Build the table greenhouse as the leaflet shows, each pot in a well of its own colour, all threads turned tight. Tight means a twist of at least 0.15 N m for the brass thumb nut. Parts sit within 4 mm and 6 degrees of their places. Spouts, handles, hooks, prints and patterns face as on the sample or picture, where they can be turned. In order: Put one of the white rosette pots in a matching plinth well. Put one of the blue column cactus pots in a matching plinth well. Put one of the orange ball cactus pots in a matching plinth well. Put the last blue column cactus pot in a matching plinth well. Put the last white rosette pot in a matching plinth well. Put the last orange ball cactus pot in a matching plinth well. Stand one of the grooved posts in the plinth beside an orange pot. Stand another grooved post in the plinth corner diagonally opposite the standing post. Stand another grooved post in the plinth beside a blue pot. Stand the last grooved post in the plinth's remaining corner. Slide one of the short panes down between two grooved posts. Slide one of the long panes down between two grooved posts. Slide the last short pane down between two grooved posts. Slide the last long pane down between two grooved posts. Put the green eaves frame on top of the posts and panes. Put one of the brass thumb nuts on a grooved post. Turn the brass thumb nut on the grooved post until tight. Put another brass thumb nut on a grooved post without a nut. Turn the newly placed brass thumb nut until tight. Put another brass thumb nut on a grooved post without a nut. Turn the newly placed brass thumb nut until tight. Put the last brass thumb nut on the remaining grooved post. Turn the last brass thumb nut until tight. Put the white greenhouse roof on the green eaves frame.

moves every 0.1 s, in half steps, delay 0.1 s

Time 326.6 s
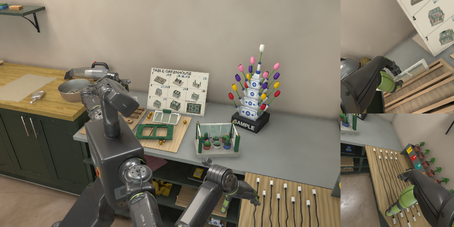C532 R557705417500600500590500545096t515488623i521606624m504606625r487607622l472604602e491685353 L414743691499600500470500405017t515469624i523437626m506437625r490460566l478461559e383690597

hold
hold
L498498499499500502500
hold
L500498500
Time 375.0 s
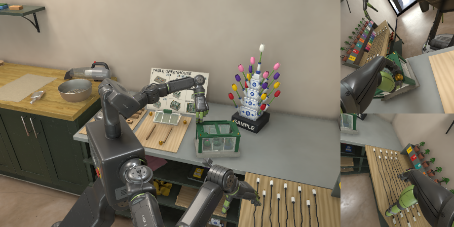C532 R558705417499600500590501545096t515488623i521606624m504606625r487607622l472604602e491685353 L537728591499600500488500599017t514469624i524438625m506437625r490458556l478458551e470684589

L497496501500494500500t501500499i498496500m501496498
L497496501500480500500t501501499i499496500m501496499
L495498502500450500500t500501499i500497499m500497499
L495498502502420501500t500502500i500498500m499499501e406498558
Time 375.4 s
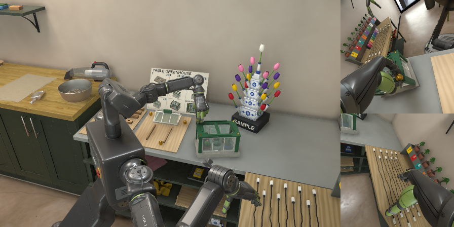C532 R558705417499600500590501545096t515488623i521606624m504606625r487607622l472604602e491685353 L537728591499600500477500597022t514470623i523434625m507433624r490458556l478458551e468684591

L495498502500404500500t500504500i501499500r500500501l500500501
L496498498499400497500t500504501m500500501r500500503l500501503
L497498497499406497500i501500500r500501503l501503504e421478527
L499498497499412497500r500501507l501502505
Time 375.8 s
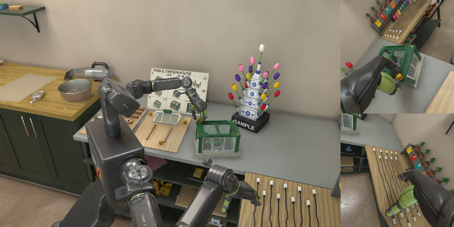C532 R558705417499600500590501544096t515488623i521606624m504606625r487607622l472604602e491685353 L536728591499600501416499554028t514475624i524432625m506432625r490459559l478460553e444681603

L498498499498416499500r500501505l500500503e460462507
L498498499500420500500t501500500r500500504l500500503
L499496497500422500500m500499500r500500502l501501502
L499498497498420499500r500500502l501501503e508468492
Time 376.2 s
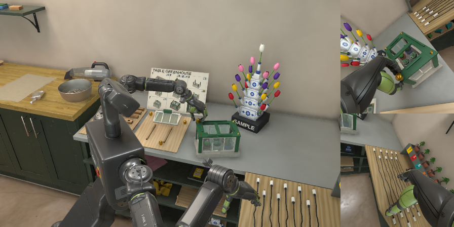C532 R558705417499600500590501544096t515488623i521606624m504606625r487607622l472604602e491685353 L536728590499600501400499497028t515475624i524432625m506432625r490460564l478461558e438674603

L498498499498418499500
L500498500500414500500r500500501e536466483
L499500502500406500500
L500498500500400500500
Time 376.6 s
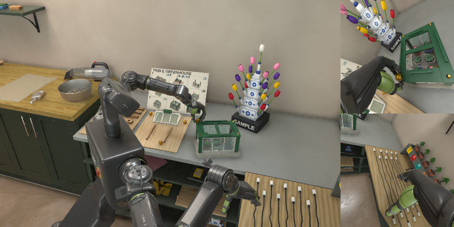C532 R558705417499600500590501544096t515488623i521606624m504606625r487607622l472604602e491685353 L536728590499600500422499438028t515475624i524432625m506432625r490460566l479461560e445667600

L500498500500396500500e580480460
L500498500500396500500
L498498499500396500500
L497500501500396500500e584504446
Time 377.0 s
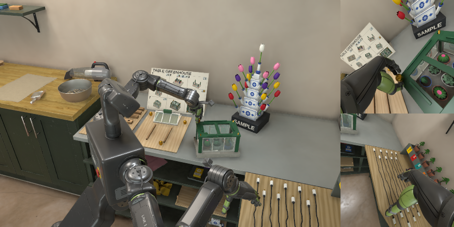C532 R558705417499600500590501544096t515488623i521606624m504606625r487607622l472604602e491685353 L537728590500600500488500401028t515475624i524432625m506431625r490460566l479461560e462665591

L497500501497396501500
L497500501497396501500e574508438
L497502501499398502500
L500496500500410500500e556512439
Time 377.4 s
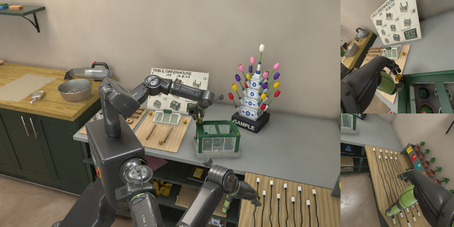C532 R558705417499600500590501544096t515488623i521606624m504606625r487607622l472604602e491685353 L537728591499600500561501421028t515475624i524432625m506431625r490460566l479461560e478668578

L498498499500450500500
L497496501501484498500
hold
L497498503
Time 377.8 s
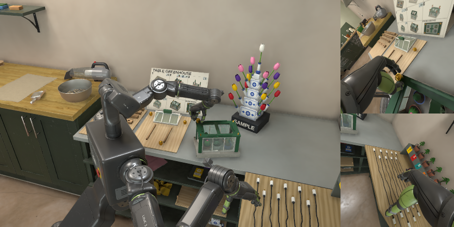C532 R558705417499600500590501545096t515488623i521606624m504606625r487607622l472604602e491685353 L537728590500600500578501437028t515475624i524432625m506431625r490460566l479461560e482668574

L499498502500504500500t500496500i500504500m500504500
L500498500500508500500
L501500498500524500500t500496500i500504500
L498498499500560500500t500499500i500501500e467470527
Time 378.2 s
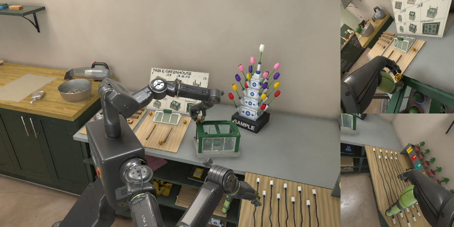C532 R558705417499600500590501544096t515488623i521606624m504606625r487607622l472604602e491685353 L537728590499600500572501430021t515471624i524436625m506435625r490460566l479461560e481667575

L497498501500594500500t500497499i499501500r500500499l500500499
L495498502500608500500t500496499m500501500r500500497l500500498
L496498500500608500500i500502500m500502500l501500497e425472553
L496498500501608498500r500500497
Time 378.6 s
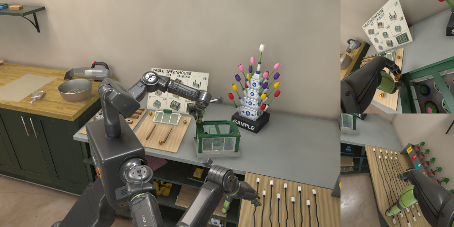C532 R558705417499600500590501545096t515488623i521606624m504606625r487607622l472604602e491685353 L537728590499600500515500401019t516470624i523436625m506435625r490460564l479461558e471662583

L496498500501610498500t499496499m500503499r500500497l501499497
L496498500500610500500i500502499r500500497e413506552
L497498501500606500500r500499498l500499498
L497498501500602500500r500499498
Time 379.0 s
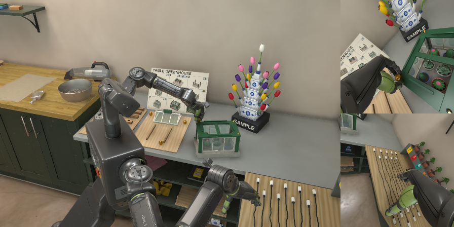C532 R558705417499600500590501545096t515488623i521606624m504606625r487607622l472604602e491685353 L537728590499600501431500428018t516469624i524437625m506436625r490460560l479460555e449661596

L497498503500596500500l500499499e440526529
L497496503498586499500r500499499
L498496504498578499500
L500498504498572499500
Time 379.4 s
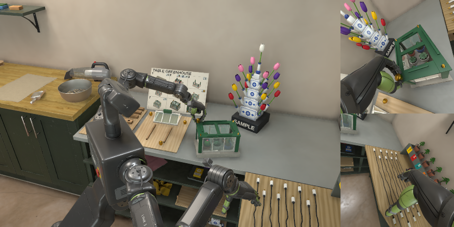C532 R558705417499600500590501544096t515488623i521606624m504606625r487607622l472604602e491685353 L536728590499600501401499485018t516469624i524438625m506436625r490459559l479459554e439667601

L498496504498574499500e497548512
L499496502500574500500e511564509
L499498502501578498500e529572504
L499498502501586498500e546570494
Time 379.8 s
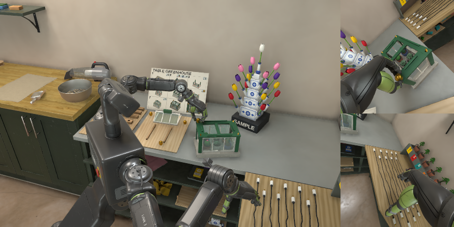C532 R558705417499600500590501545096t515488623i521606624m504606625r487607622l472604602e491685353 L537728590499600500408499539018t516469624i524438625m506436625r490458559l479459554e441680603

L497498503500594500500
L497498501500602500500
L500498500501604498500
L498498499501574498500
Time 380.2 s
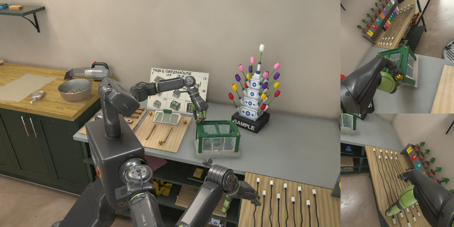C532 R558705417499600500590501545096t515488623i521606624m504606625r487607622l472604602e491685353 L537728591500600500458500591018t516469624i524438625m506436625r490458559l479459554e459686596

L496498498500532500500
hold
hold
hold
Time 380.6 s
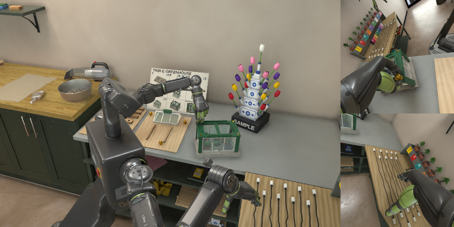C532 R558705417499600500590501545096t515488623i521606624m504606625r487607622l472604602e491685352 L537728590500600499471500596018t516469624i524438625m506436625r490458559l479459554e463686594

L499498502
Lt500498499i499501500
L499496502500494500500t500499500i500501500m500501500
L499496502500476500500t500501500i500498500m500498500
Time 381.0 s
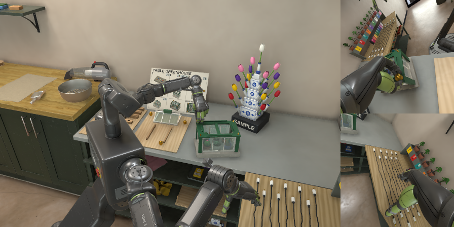C532 R558705417499600500590501544096t515488623i521606624m504606625r487607622l472604602e491685353 L537728591499600500469500595019t516470624i524437625m506436625r490458559l479459554e463686594

L497498503502438501500t500503500i500497500m500497500
L495498502502408501500i500497500m500497500
L496496500501400498500e406490538
L496496498499402497500
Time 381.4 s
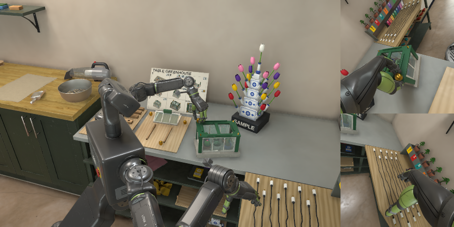C532 R558705417499600500590501545096t515488623i521606624m504606625r487607622l472604602e491685353 L537728591499600501422498562025t516473624i524434625m506432625r490458559l479459554e447686602

L498498499499410497500
L499498497498414499500
L498498499498414499500
L498498499498414499500
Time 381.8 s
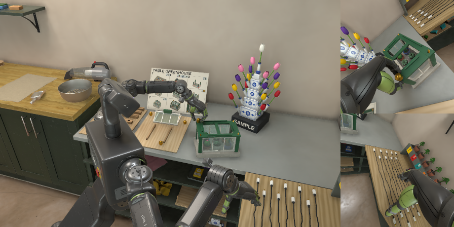C532 R558705417499600500590501544096t515488623i521606624m504606625r487607622l472604602e491685353 L537728590499600500400499502025t516473624i524434625m506432625r490458559l479459554e438682604

L498498499500414500500t500501500i500499500r500500502l500501502
L500498500500408500500
L500500500500400500500i500499500l500501502
L500498500500394500500r500500502l500500502
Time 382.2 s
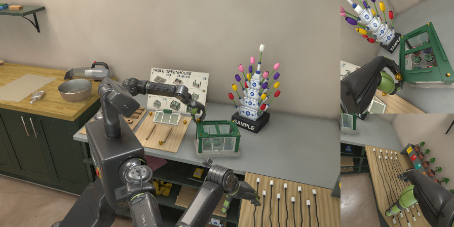C532 R558705417499600500590501544096t515488623i521606624m504606625r487607622l472604602e491685353 L536728590499600500415499447026t516473624i524433625m506432625r491459561l479460555e442680603

L500498500500392500500e582486465
L499498502500388500500t500501501i500499500r500500502l500500502
L499498502500388500500r499500502e589492449
L498502499499392502500l500500502e587474439
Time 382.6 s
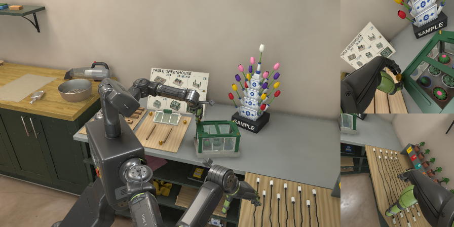C532 R558705417499600500590501545096t515488623i521606624m504606625r487607622l472604602e491685353 L537728590500600500480500402027t515474624i524432625m506432625r490459563l478460557e458677596

L498500499499392502500r500500502e583456429
L498498499499390502500m500499500r500501501e578454420
L497498501500390500500r500501501l501501501e573470416
L499494502501418498500r500501501e552486435
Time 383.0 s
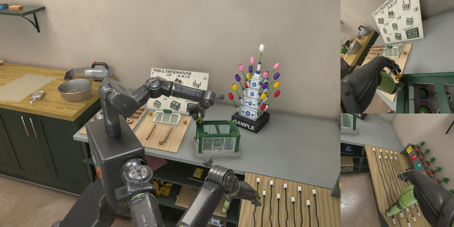C532 R558705417499600500590501544096t515488623i521606624m504606625r487607622l472604602e491685353 L537728591499600500566501425028t515474625i524432625m506431625r490459565l478461559e479669577

L499496502501464498500
hold
hold
Lt500498500m500501500
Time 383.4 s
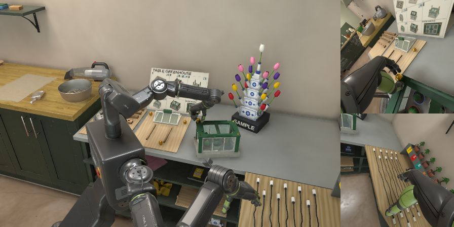C532 R558705417499600500590501545096t515488623i521606624m504606625r487607622l472604602e491685353 L537728591499600501577501436028t515474625i524432625m506431625r490460566l479461560e482668574

L499500502498506499500t500494500i500504500m500505500
L499500502500518500500
L499498502500554500500i500504500m500505500
L497498503500588500500t500498499i499499500m500500499e446462545
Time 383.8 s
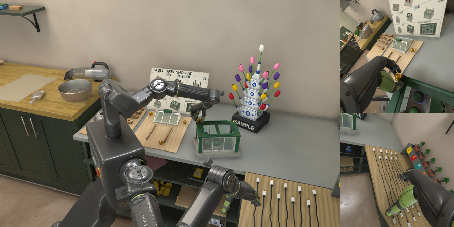C532 R558705417499600500590501545096t515488623i521606624m504606625r487607622l472604602e491685353 L538728591499600500563501423020t516470625i524436625m506436625r490460566l479461560e479667576

L495498502500604500500t500495498i499501500m500502499r500500498l500499498
L494498499500608500500r500500497l500500497
L496498498500610500500t499495499r500500497e418478554
L496498498501608498500r500500497l501500497
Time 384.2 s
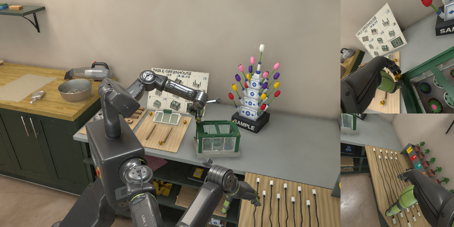C532 R558705417499600500590501544096t515488623i521606624m504606625r487607622l472604602e491685353 L537728591499600500489500401019t516469624i523435625m506436625r490460563l479461557e463660588

L496498498500610500500r500500497
L496498498500608500500i500502499m500503499e414516548
L496498498500602500500r500499498l500499498
L496498498498598499500
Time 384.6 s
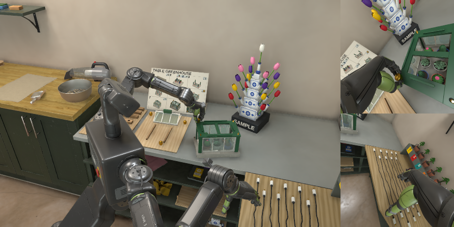C532 R558705417499600500590501545096t515488623i521606624m504606625r487607622l472604602e491685353 L537728590499600501421499439018t516469624i524436625m506436625r490460560l479460555e446663598

L497498501498590499500e451526523
L498496504501580498500
L498496504500574500500
L498498504498572499500
